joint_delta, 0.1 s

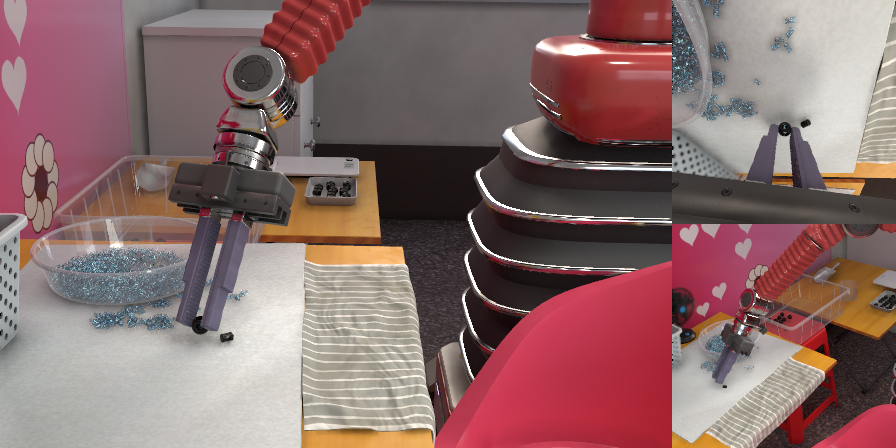R joints -37 76 59 57 23 -83, 635 579 133, 19 56 -81, -94 33 0, 18. Camera 474 1390 504, 2 -95 -31, -100 -2 1

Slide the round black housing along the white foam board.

R524469570565554326482
